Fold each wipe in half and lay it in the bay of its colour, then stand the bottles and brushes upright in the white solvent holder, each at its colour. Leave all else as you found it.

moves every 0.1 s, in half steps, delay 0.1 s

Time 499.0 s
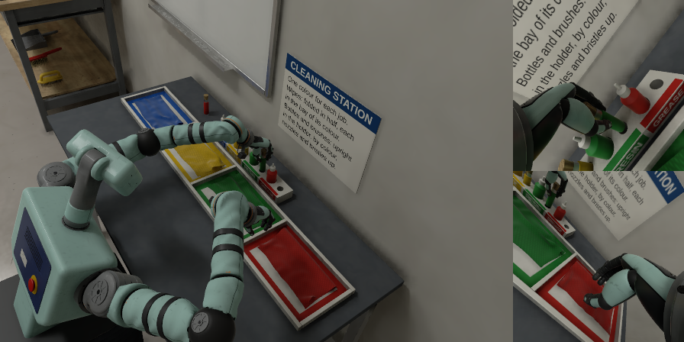C543 R517728431505600504580494559027t513519604i518559605m503559605e491695340 L522744524515598510411518458015t512476604i517448605m503448605e422724515

L496508499
L496512501
L496514501
L496516499
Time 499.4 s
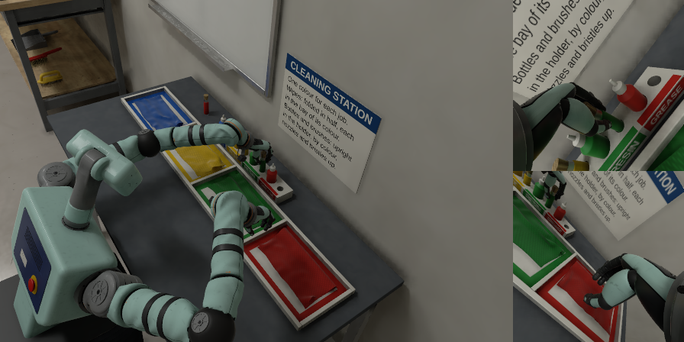C543 R517727431505600504580494559027t513519604i518559605m503559605e491695340 L522747524515598510411518458015t512476604i517448605m503448605e422726515

L496516499498500500500
L496514499
L496512499500500500500
L496508499
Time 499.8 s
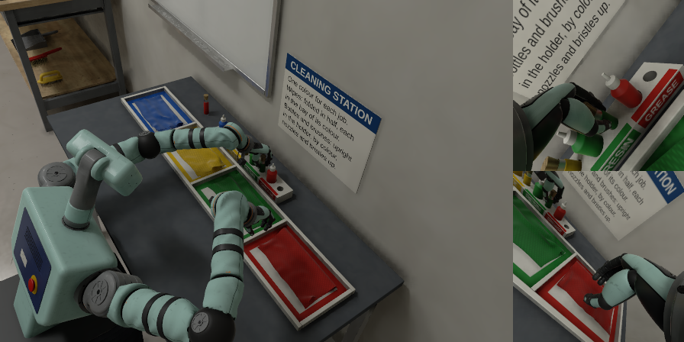C543 R517727431505600504580494559027t513519604i518559605m503559605e491695340 L522751524515598509411517458015t512476604i517448605m503448605e421728516

L496504501
hold
L496498499
hold
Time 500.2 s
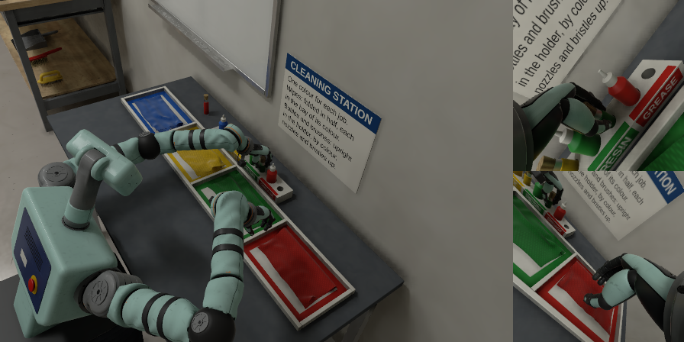C543 R517727431505600504580494559027t513519604i518559605m503559605e491695340 L522753524515598510411517458015t512476604i517448605m503448605e421729516

hold
Lt501490497i500507498
Lt500497499i500502499m500502499
Lt500501500i500499500m500499500
Lt500501500i500498500m500498500
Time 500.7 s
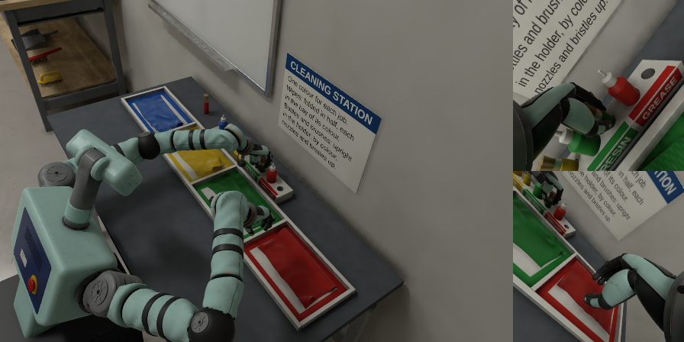C543 R517727431505600504580494559027t513519604i518559605m503559605e491695340 L522753524515598510411517458016t512477604i518448605m503448605e421729516

Lt500501500i500498500m500498500
Lt500502500i500498500m500497500
Lt500505500i500494500m500494500
Lt500508500i500491500m500491500
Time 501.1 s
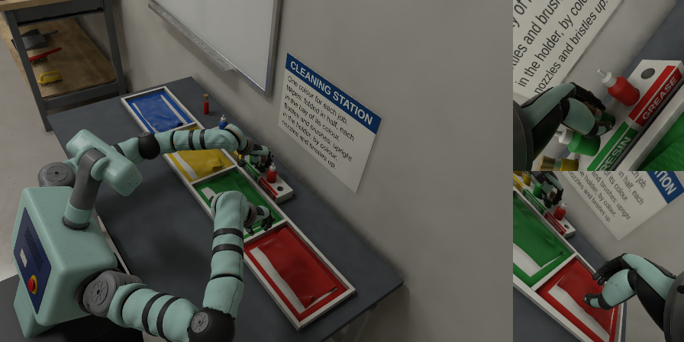C543 R517728431505600504580494559027t513519604i518559605m503559605e492695340 L522753524515598510411517458021t512479604i518445605m503444605e421729516

Li500492500
hold
hold
hold
Lt501500500
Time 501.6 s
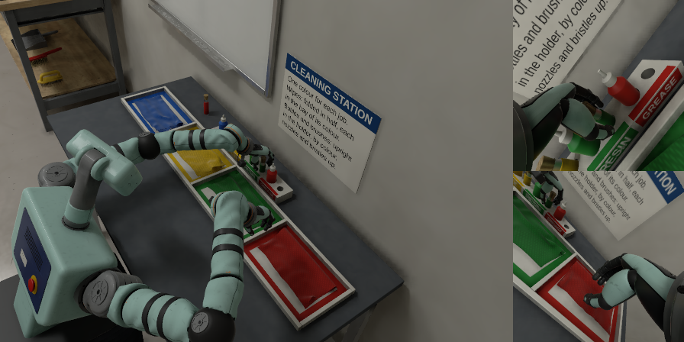C543 R517727431505600504580494559027t513519604i518559605m503559605e491695340 L522753524515598510411517458037t512486604i518436605m503436605e421729516

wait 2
L496484499t500505500i500495500m501495500
L494470499
L494458499t500504500
L494450499
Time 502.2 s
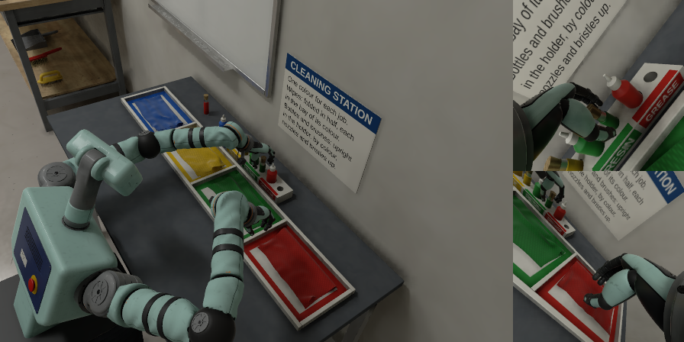C543 R517728431505600504580494559027t513519604i518559605m503559605e491695340 L521749524515598510411517458045t513489604i518432605m504432605e421728516

L493442497498500498500
L487436496497500496500
L466440505499496494500
L444448515499492494500e463484540
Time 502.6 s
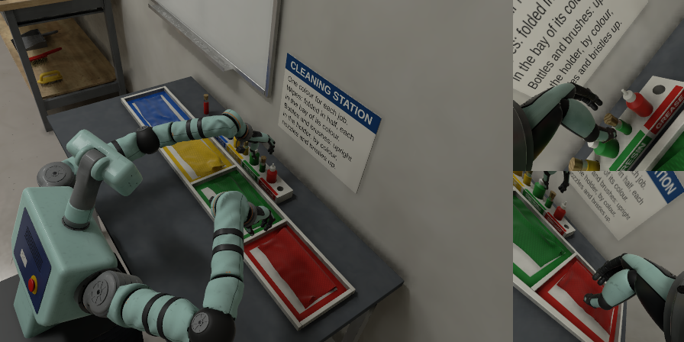C543 R517728431505600504580494559027t513519604i518559605m503559605e491695340 L520737524516598509411518457046t513490604i518431605m504431605e422722515

L431464530500488498500e452488546
L427478545502486500500
L434490556502486500500
L439498563502484500500
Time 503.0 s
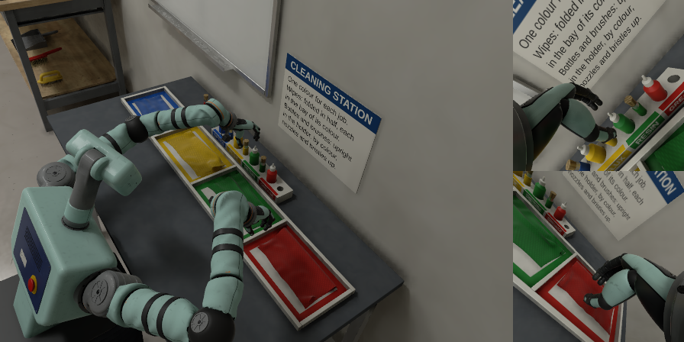C543 R517727431505600504580494559027t513519604i518559605m503559605e491695340 L506730532518598511416521450047t513490604i518431605m504431605e411719525

L440498569502484500500
L442498569502486498500
L442498569502486498500
L442500569500486500500
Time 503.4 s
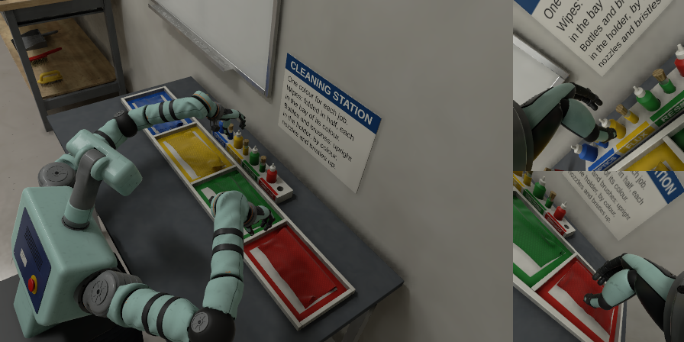C543 R517727431505600504580494559027t513519604i518559605m503559605e491695340 L493730547518597515423523441047t513490604i518431605m504431605e399721533

L444500568500488498500
L446500568502488498500
L447500570504488497500
L447498570504490497500
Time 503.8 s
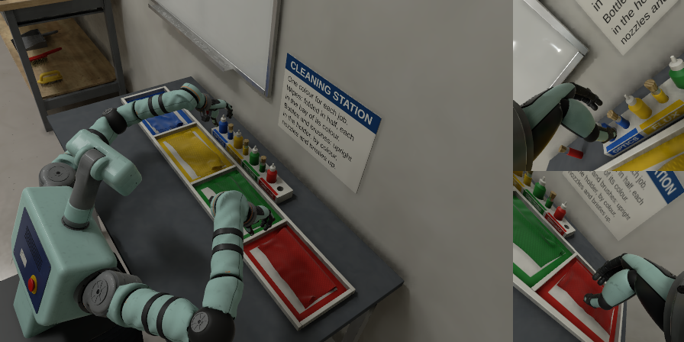C543 R517727431505600504580494559027t513519604i518559605m503559605e491695340 L481731563518597517429525434047t513490604i518431605m504431605e388722538

L449500571502490498500e467500511
L454502574502488498500e473500507
L458502576504488499500e480504504
L460504575504490499500
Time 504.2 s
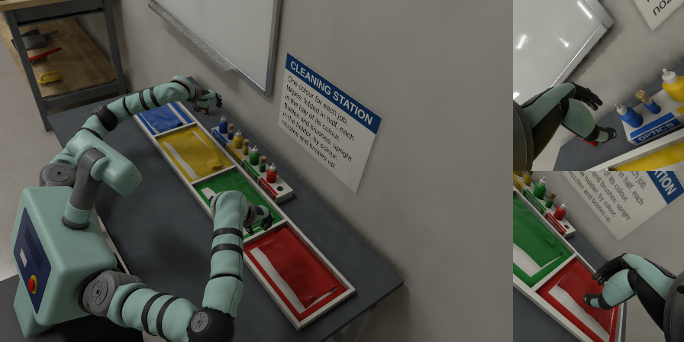C543 R517727431505600504580494559027t513519604i518559605m503559605e492695340 L471732579519596520435527429047t513490604i518431605m504431605e379723541

L462504575502490498500
L464506576502490498500
L467506578504490499500
L471508579502488500500
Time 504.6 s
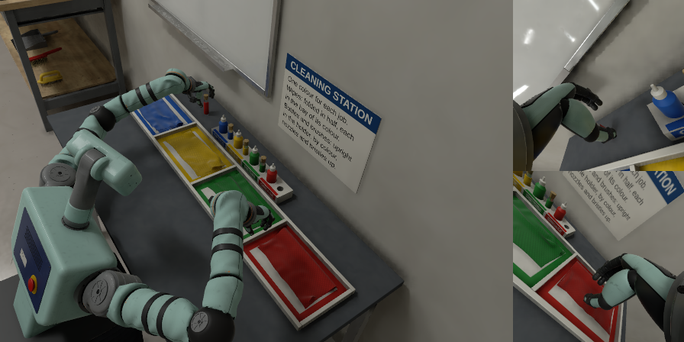C543 R517727431505600504580494559027t513519604i518559605m503559605e492695340 L463734597518596522441529425047t513490604i518431605m504431605e376723541

L479512580502490500500
L487516576502492500500
L494526562502494500500
L501536547
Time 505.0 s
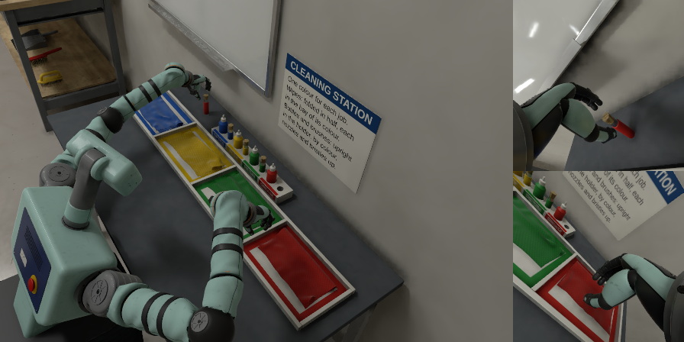C543 R517727431505600504580494559027t513519604i518559605m503559605e492695340 L459738615516596523446529421047t513490604i518431605m504431605e383723540

L503542526
L504544509
L500542502502498500500
L499536496
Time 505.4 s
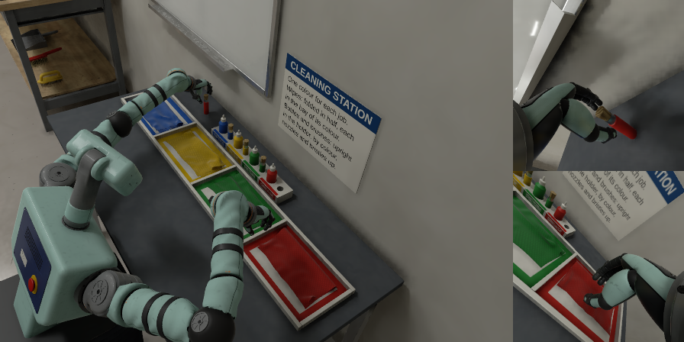C543 R517727431505600504580494559027t513519604i518559605m503559605e492695340 L460748621516596524447529420047t513490604i518431605m504431605e392725537

L499526494
L497518495
L496508493
hold
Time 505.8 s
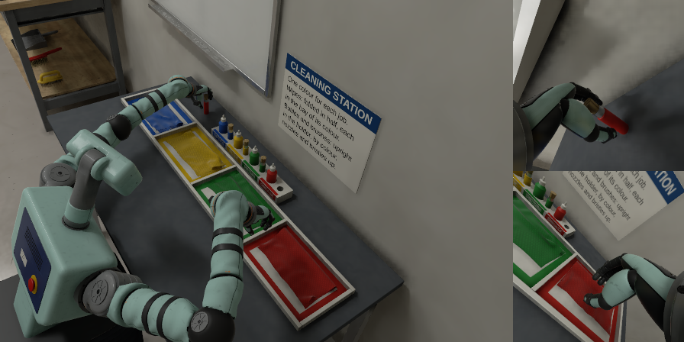C543 R517727431505600504580494559027t513519604i518559605m503559605e492695340 L460754621516596525447530420047t513490604i518431605m504431605e390729538

L497498495
hold
Lt500496500i500503500m500503500
L499496494t500494500i500505500m500505500
L500496492i500505500m500505500
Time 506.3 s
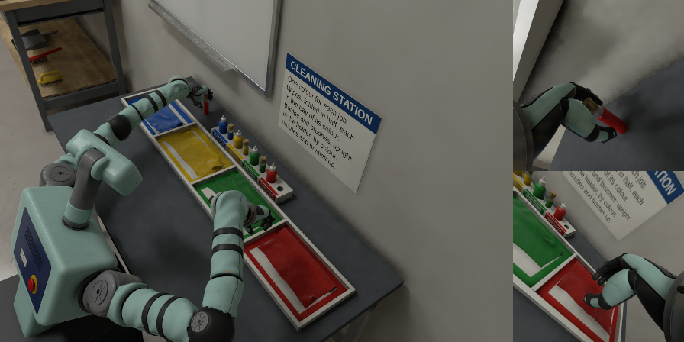C543 R517727431505600504580494559027t513519604i518559605m503559605e492695340 L460754621516596525447530420043t513489604i518433605m504433605e390729538

Lt500495500i500505500m500505500
Lt500496500i500505500m500505500
Lt500496500i500505500m500505500
Lt500496500i500505500m500505500
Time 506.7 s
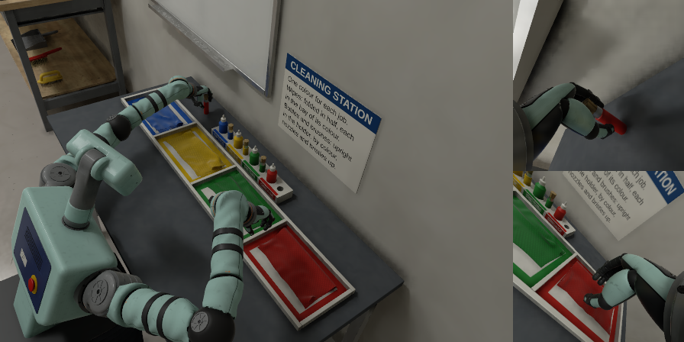C543 R517727431505600504580494559027t513519604i518559605m503559605e492695340 L460754621516596525447530420031t513483604i518439605m504439605e390729538

Lt500496500i500505500m500505500
Lt500496500i500505500m500505500
Lt500496500i500505500m500505500
Lt500496500i500505500m500505500
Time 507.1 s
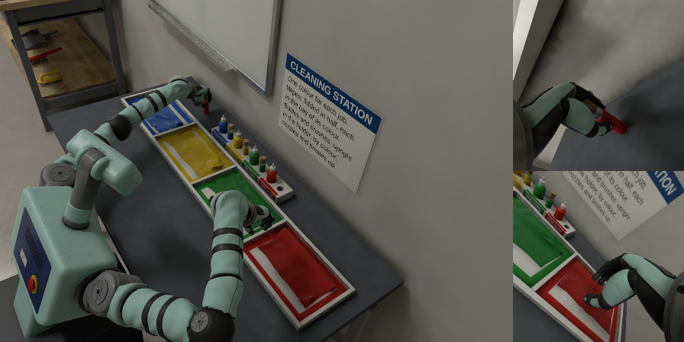C543 R517727431505600504580494559027t513519604i518559605m503559605e492695340 L460754621516596525447530420021t513478605i518445605m504445605e390729538

Lt500501500i500501500m500505500
Lt500497499i500502499m500501499
Lt500491498i500505499m500501499
Lt501486497i500507498m500502499
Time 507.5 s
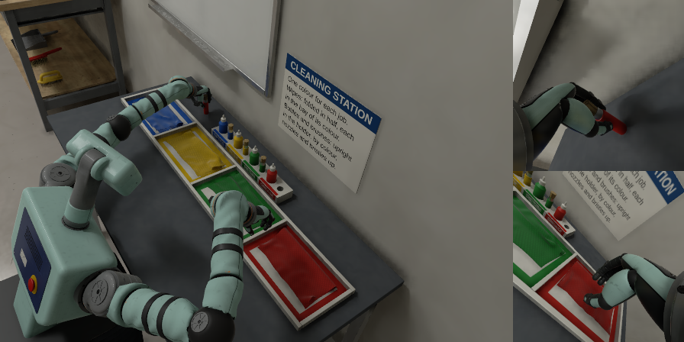C543 R517727431505600504580494559027t513519604i518559605m503559605e492695340 L460754621516596525447530420018t513478605i518447605m504448605e390729538

Lt501490497i500506498
Lt501490498i499507498m500504499
hold
hold
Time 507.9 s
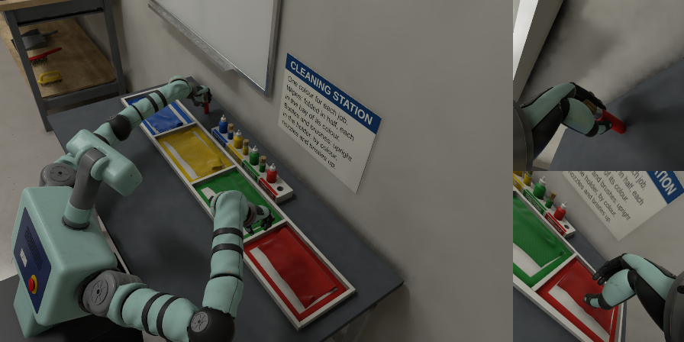C543 R517727431505600504580494559027t513519604i518559605m503559605e492695340 L460754621516596525447530420016t513477604i518447605m504448605e390729538

Lt501489497i500508498m500504498
hold
L498496492
Lt501488496i499508497
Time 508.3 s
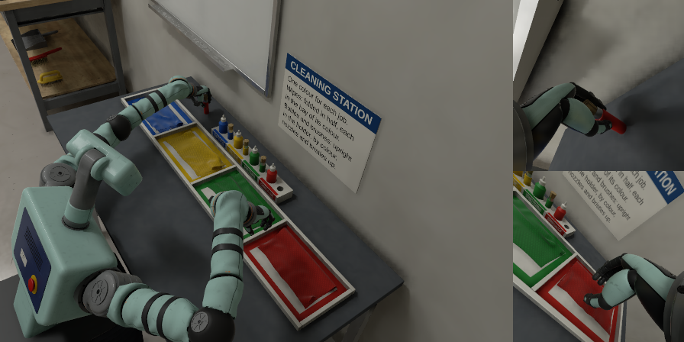C543 R517727431505600504580494559027t513519604i518559605m503559605e492695340 L460754621516596525447530420016t513477605i518448606m504448605e390729538

hold
hold
Lt501487497
hold
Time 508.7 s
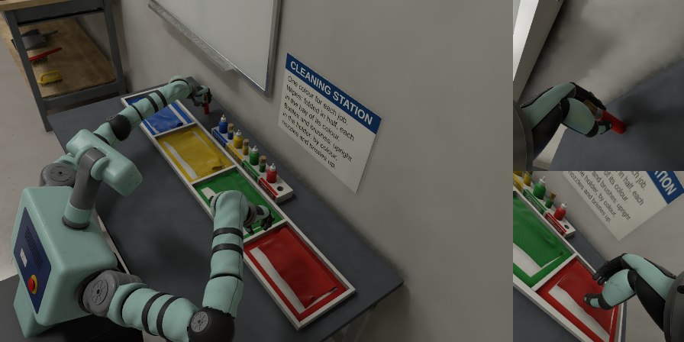C543 R517727431505600504580494559027t513519604i518559605m503559605e492695340 L460754620516596525447530420016t513477604i518448605m504449605e390730538

L495484493
L494470491t502486496i499508497
L491458487
L490452480
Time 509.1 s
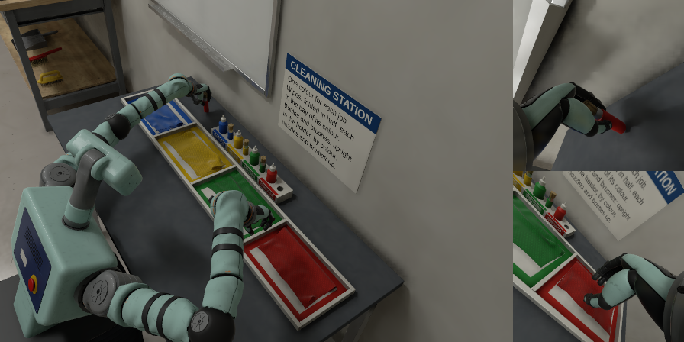C543 R517727431505600504580494559027t513519604i518559605m503559605e492695340 L460750620516596525447530420016t513477605i517448605m504449605e389729538

L485454464500502500500e465486511
L480458449500504500500
L482466432498506500500
L488474421496508501500
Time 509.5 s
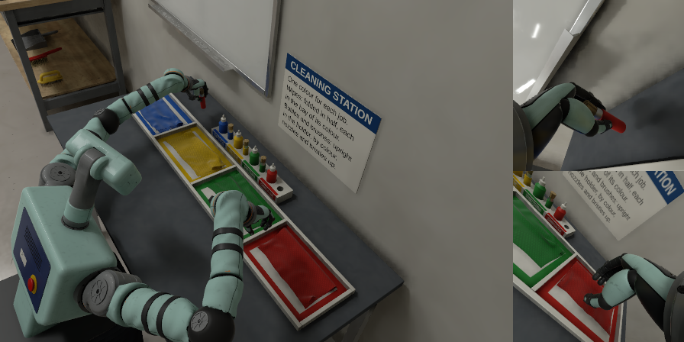C543 R516727431505600504580494559027t513519604i518559605m503559605e491694340 L457741611517595525446530421016t513476604i517448605m504449605e379726541

L501482412496508501500
L512486406498510502500
L522490406498512502500
L531492408498512500500
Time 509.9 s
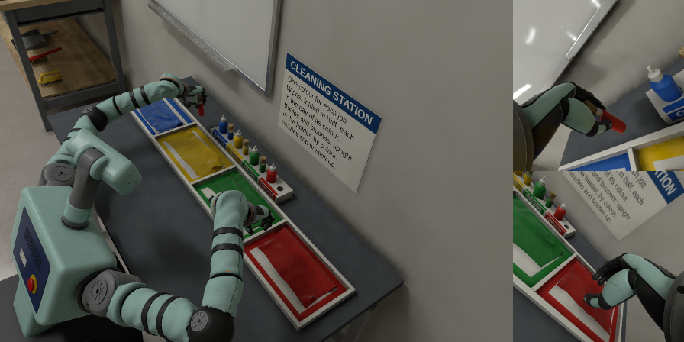C543 R517727431505600504580494559027t513519604i518559605m503559605e491695340 L458738592517596523441529425016t513476604i517448605m504449605e369725542

L540494413496512501500t500486496
L546496415496514501500
L551496416498514500500e542498496
L551494418498514500500
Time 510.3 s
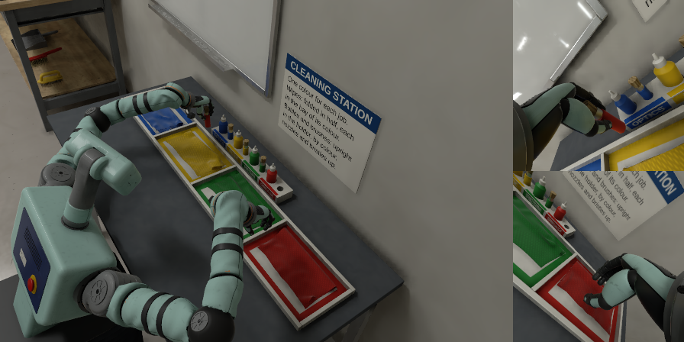C543 R517727431505600504580494559027t513519604i518559605m503559605e491694340 L468737573519596520434528431016t513476604i517448605m504448605e372725542

L551494418498514500500
L551494418498514500500
L551496420498514500500
L552496422498514500500
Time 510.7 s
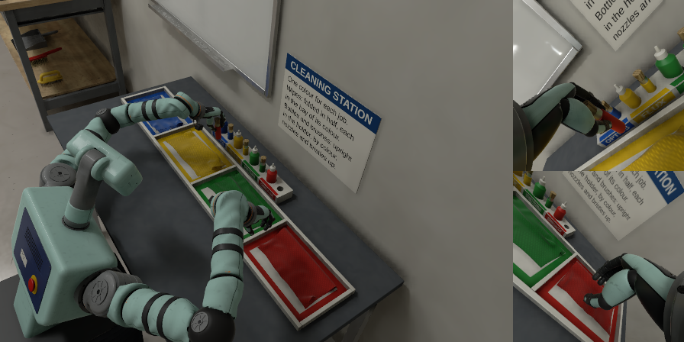C543 R517727431505600504580494559027t513519604i518559605m503559605e492695341 L480737555520596517427527438016t513476604i517448605m504448605e381725540

L554496422500516500500
L554496422500516500500
L554496422498514500500
L552496424498514500500
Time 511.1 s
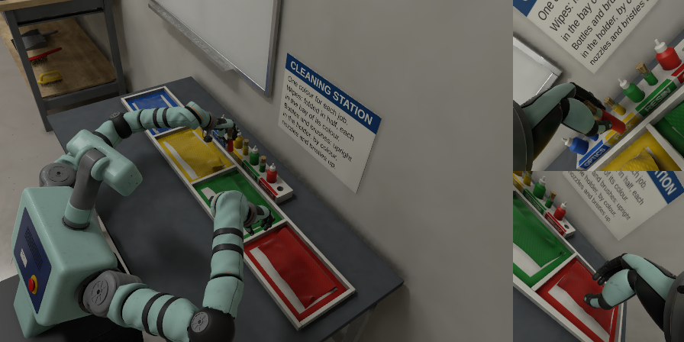C543 R517727431505600504580494559027t513519604i518559605m503559605e492695341 L492737538521597515420526446016t512476604i517448605m504448605e394725536

L552498424500516500500
L552498424500516498500
L552496424500514498500e555496460
L551498427500516500500
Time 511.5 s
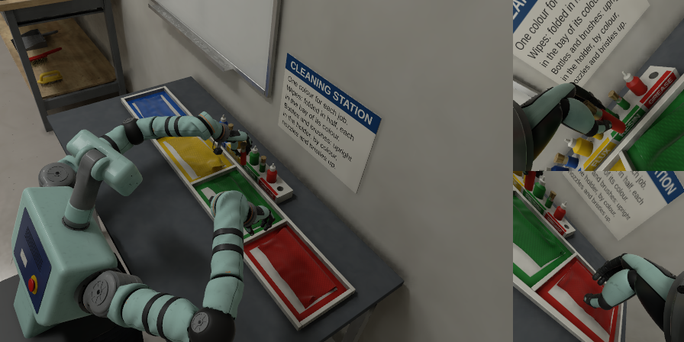C543 R517727431505600504580494559027t513519604i518559605m503559605e492695340 L505737521522597511414525456016t512476604i517448605m504448605e406725529

L548498433498516500500
L548500442498514500500
L549502451500512500500
L549504458500510500500
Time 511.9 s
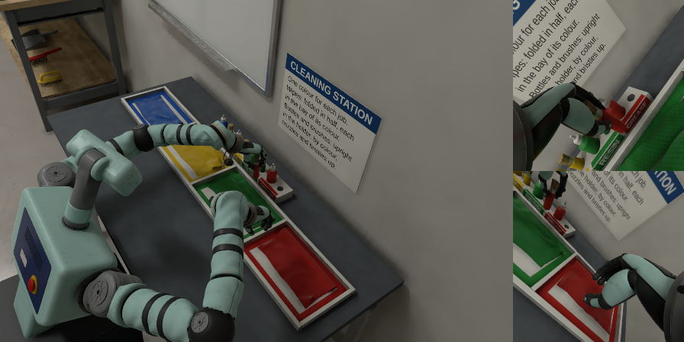C543 R517727431505600504580494559027t513519604i518559605m503559605e492695340 L517738507522597508409523465016t512476604i517448605m504448605e417724520

L546504466500508500500
L544506477500506500500
L541506490500504498500
L538508498500504498500
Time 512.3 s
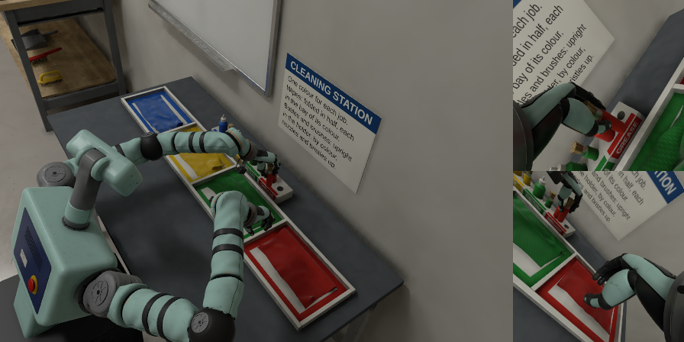C543 R517727431505600504580494559027t513519604i518559605m503559605e492695340 L528740500521598507407522471016t512476604i517448605m504448605e426723509

L533508504
L526506509
L520504510
L514502509
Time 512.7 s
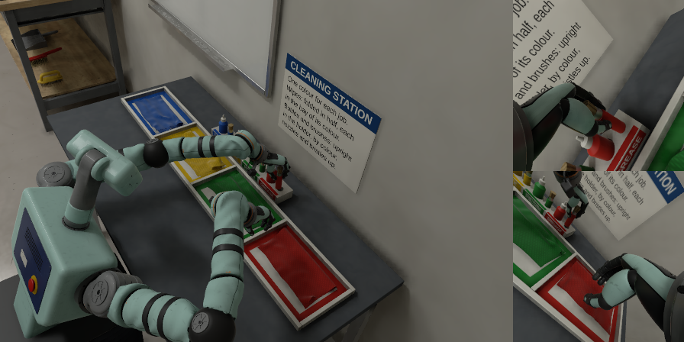C543 R517728431505600504580494559027t513519604i518559605m503559605e492695341 L536742501521598506407522472016t512476604i517448605m504448605e432722499

L504502507
L496498503
hold
hold
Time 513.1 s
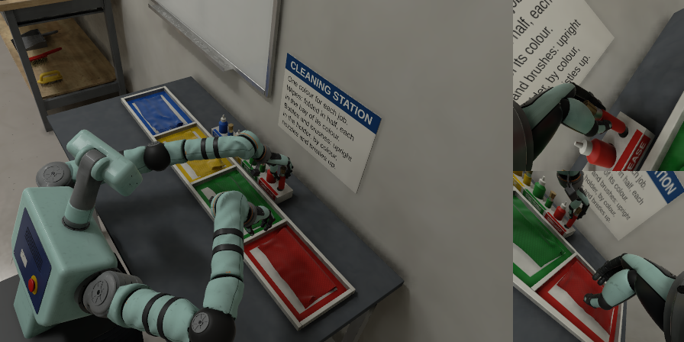C543 R517728431505600504580494559027t513519604i518559605m503559605e492695341 L538743502522597506407523472016t512476604i517448605m504448605e434721494

hold
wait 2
L490496502
L489496504
hold
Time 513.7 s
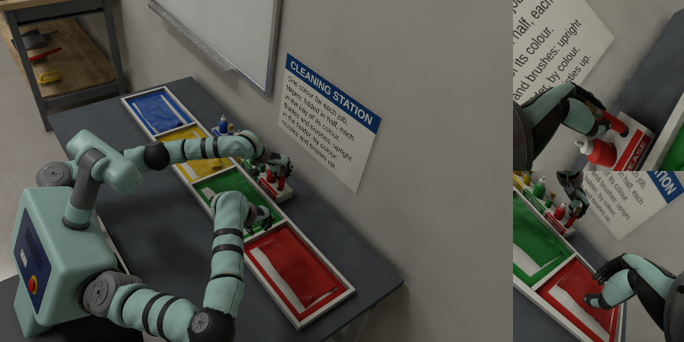C543 R517728431505600504580494559027t513519604i518559605m503559605e492695341 L538743502522597506407523472016t512476604i517448605m504448605e433721495

L494498499500502500500
hold
hold
L494498499
L494502499502500502500
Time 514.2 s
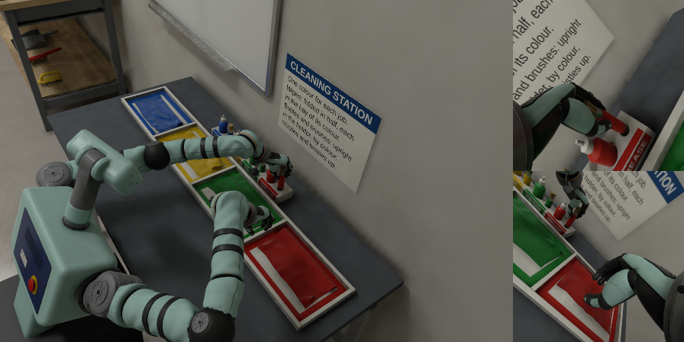C543 R517728431505600504580494559027t513519604i518559605m503559605e492695340 L537743502522597506407523473016t512476604i517448605m504448605e433721495

L494504499
L494504499
L494508499
L492510500
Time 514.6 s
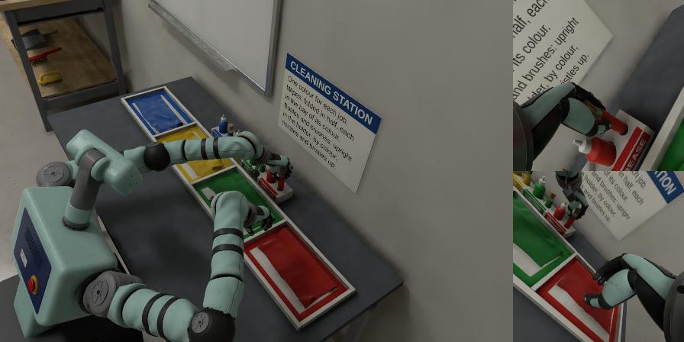C543 R517728431505600504580494559027t513519604i518559605m503559605e492695341 L538744502521598507406522473016t512476604i517448605m504448605e433722495

L492512500
L494514499
L494516499
L494516499
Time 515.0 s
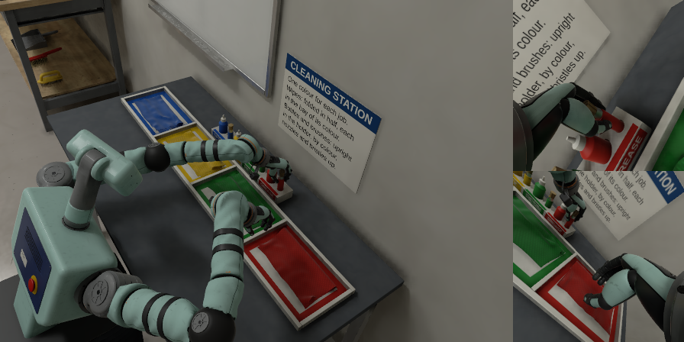C543 R517728431505600504580494559027t513519604i518559605m503559605e492695341 L537748502521597507406522473016t512476604i517448605m504448605e433724496

L494516499
L494512499
L494508499
L494506499
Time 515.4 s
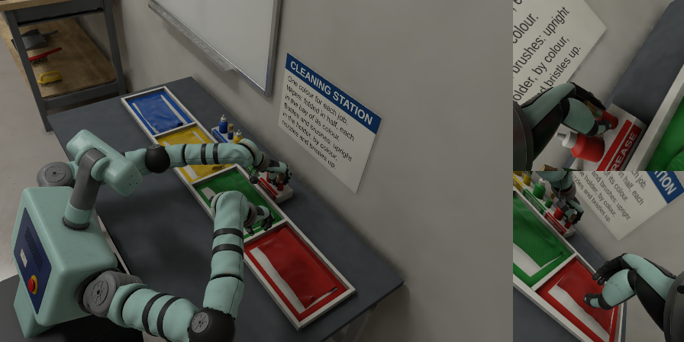C543 R517728431505600504580494559027t513519604i518559605m503559605e492695341 L537752502521597507406522473016t512476604i517448605m504448605e433727497

hold
hold
Lt501489497i500507498m500503499
Lt500496499i500503500m500501500
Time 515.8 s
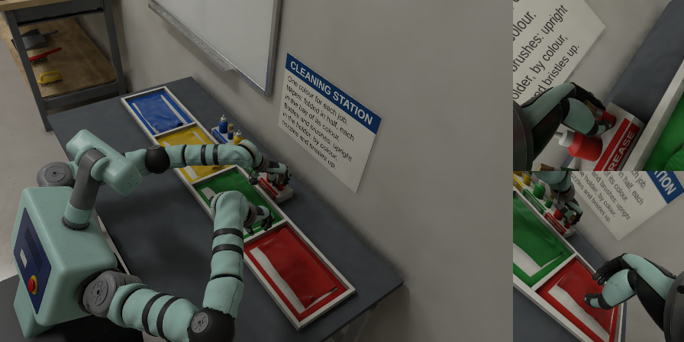C543 R517727431505600504580494559027t513519604i518559605m503559605e492695340 L537753502521597507406522473016t512476604i517448605m503448605e433727497

Lt500501500i500499500m500499500
Li500499500m500499500
Lt500502500i500498500m500498500
Lt500502500i500498500m500498500
Lt500505500i500495500m500494500
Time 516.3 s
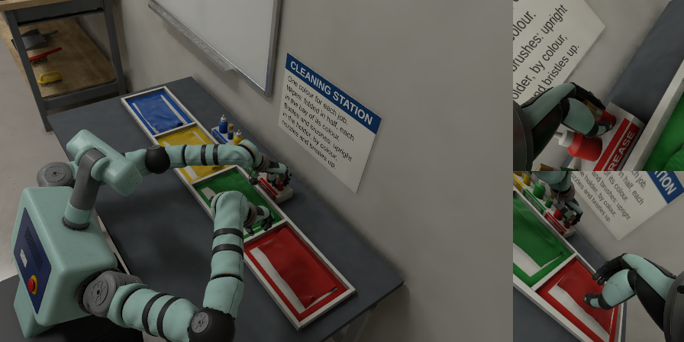C543 R517728431505600504580494559027t513519604i518559605m503559605e492695341 L537753502521598507406522473020t512478604i517446605m503446605e433727497

Lt500507500i500491500m500490500
Lm500492500
hold
hold
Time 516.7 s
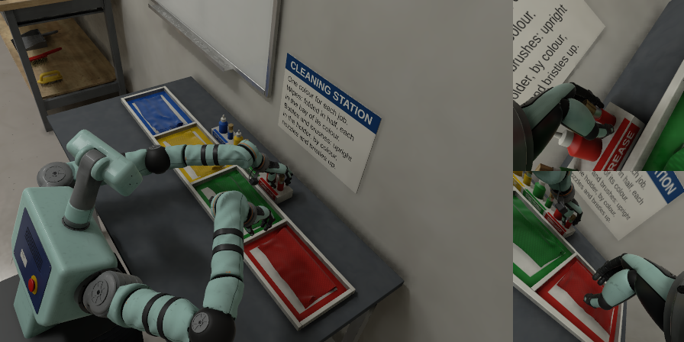C543 R517727431505600504580494559027t513519604i518559605m503559605e492695341 L537753502521598507406522473034t512484604i517438606m503438605e433727497

hold
Lt501500500
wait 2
Rt500494500i500506500m500506500 L494480499t500505500i500495500m500495500
R496494499t500489500i500512500m500511500 L494462499t500510500i500490500m500490500
Rt500484500i500516500m500516500 L491448498t500515500i500485500m500485500
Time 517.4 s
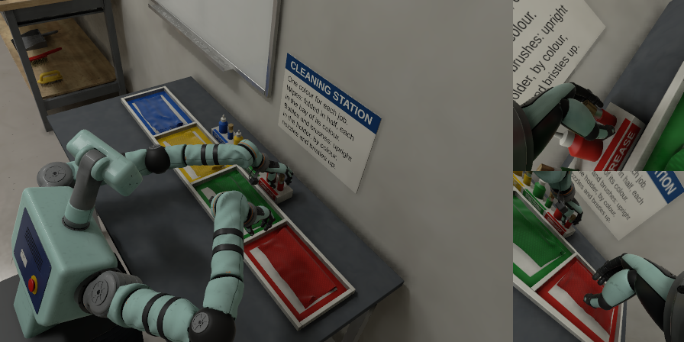C543 R517728431505600504580494559029t513518604i518560605m503561605e492695341 L537751502521597507406522473039t513486604i517435606m503435605e433726497

R496492499t500482500i500517500m500517500e507506505 L487436496500498500500t500517500i500483500m500483500
R495492497t500482499i500517500m500518500e507508507 L475426497498494500500t500516499i500485499m500484500
R495492497t500486499i500513499m500514500e505506505 L460424494496492501500i500491498
R496490499498500500500i500507499e505504505 L436438496496488503500e473480550
